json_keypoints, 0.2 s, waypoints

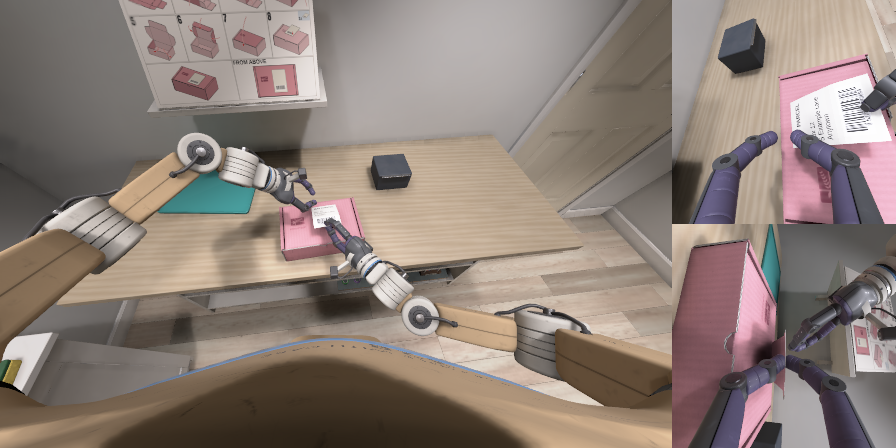R 424 22 957, 78 61 -14, 16 3 99, 0, tips 0 -5 145, 0 7 146. L 517 72 970, 33 -55 -77, -94 -16 -29, 14, tips 0 16 146, 0 -15 147. Base. Head 0 56. Camera 87 1 1471, 56 0 -83, 0 -100 0
{"right": {"points": [330.3, -51.2, 973.9, 422.4, 21.5, 947.0, 425.6, 22.1, 966.7], "thumb": [0.0, -4.7, 145.3], "index": [0.0, 6.5, 146.4]}, "left": {"points": [476.8, 138.2, 1062.1, 500.8, 69.6, 965.1, 532.8, 75.1, 975.1], "thumb": [0.0, 15.5, 146.3], "index": [0.0, -15.0, 146.7]}, "base": [0.0, 0.0, 0.000], "head": [0.003, 0.978]}

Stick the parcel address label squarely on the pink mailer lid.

{"right": {"points": [332.8, -51.1, 980.5, 421.4, 21.1, 942.7, 426.6, 22.0, 962.0], "thumb": [0.0, 10.2, 137.5], "index": [0.0, -16.1, 134.4]}, "left": {"points": [481.9, 117.8, 1056.3, 506.3, 49.4, 959.3, 538.5, 54.9, 969.6], "thumb": [0.0, 16.1, 146.3], "index": [0.0, -15.4, 147.0]}, "base": [-0.2, 0.0, 0.000]}
